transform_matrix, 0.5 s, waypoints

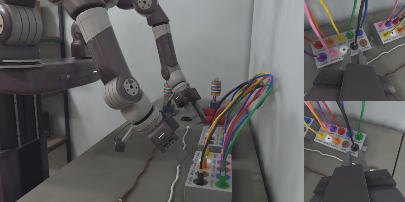R 520 -203 991, 57 32 -76, 50 -87 1, 22. L 518 173 989, 57 -32 -76, -49 -87 -1, 22. Base. Camera 612 -810 1257, -27 94 -20, 96 27 0
right matrix: 0.655 0.495 0.571 0.520 0.378 -0.869 0.320 -0.203 0.654 0.006 -0.756 0.991; gripper: 0.022
left matrix: 0.658 -0.489 0.572 0.518 -0.375 -0.872 -0.315 0.173 0.653 -0.007 -0.757 0.989; gripper: 0.022
base: 0.000 0.000 0.000

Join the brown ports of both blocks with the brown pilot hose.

right matrix: 0.719 0.599 0.352 0.452 0.551 -0.800 0.236 -0.223 0.423 0.024 -0.906 1.034
left matrix: 0.727 -0.588 0.355 0.449 -0.542 -0.808 -0.230 0.206 0.423 -0.025 -0.906 1.033
